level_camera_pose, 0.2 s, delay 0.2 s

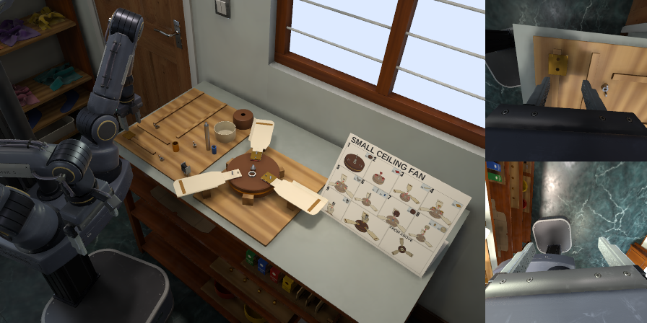R -346 801 603, 0 100 0, -39 0 -92, 110. L -475 1122 1398, 0 100 0, 64 0 77, 54. Base. Camera 1201, -1 69 72, 100 1 0
R414700401500600500461500408110 L381781600500600500564500577054 B500500500

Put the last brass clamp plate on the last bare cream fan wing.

L375783598499600500564501577054
